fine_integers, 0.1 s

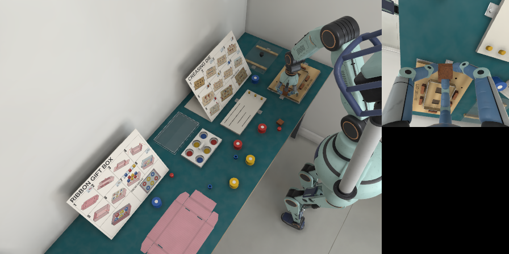R 369 -198 81, 0 1 -100, 97 -24 0, 29, tips 0 -24 146, 21 12 146, -17 10 145. Base. Camera 52 911 1443, 38 -39 -84, -80 -59 -8
36946,-19753,8056,-24695,-19337,-95,2874,0,-2379,14560,2092,1159,14567,-1671,987,14500,0,0,0

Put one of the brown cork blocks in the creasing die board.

37642,-25945,7849,-26018,-17663,-6,1381,0,-1621,14268,1196,296,14087,-1371,787,14400,-5,-3,0
